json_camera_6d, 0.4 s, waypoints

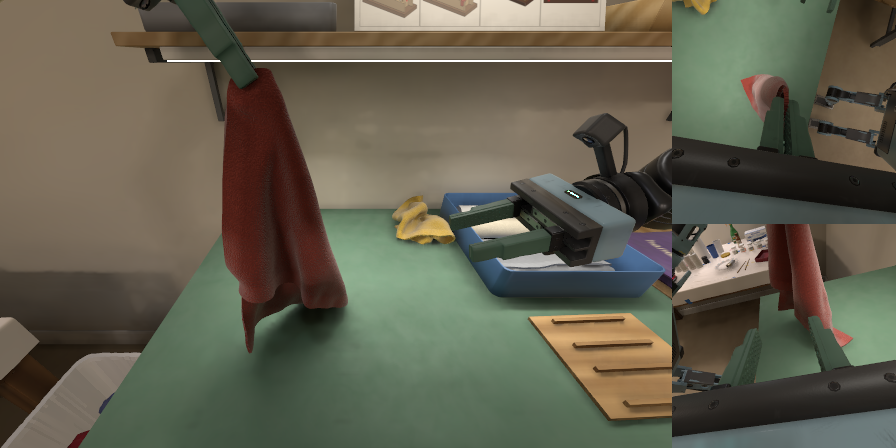R 160 13 301, -96 24 17, 1 -55 83, 51. L -88 -145 238, 51 71 48, 5 53 -84, 4. Base. Head 0 33. Camera 432, 0 -84 -54
{"right": {"position": [0.160, 0.013, 0.301], "rotation": [-0.296, -0.798, -0.524, 0.010, -0.552, 0.834], "gripper": 0.051}, "left": {"position": [-0.088, -0.145, 0.238], "rotation": [0.860, -0.454, -0.231, 0.054, 0.532, -0.845], "gripper": 0.004}, "base": [0.000, 0.000, 0.000], "head": [0.000, 0.575]}

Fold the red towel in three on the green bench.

{"right": {"position": [0.156, 0.005, 0.306], "rotation": [-0.206, -0.822, -0.531, 0.005, -0.543, 0.839], "gripper": 0.051}, "left": {"position": [-0.086, -0.172, 0.211], "rotation": [0.852, -0.448, -0.270, 0.018, 0.540, -0.842], "gripper": 0.004}, "base": [0.000, 0.000, 0.000], "head": [0.000, 0.575]}
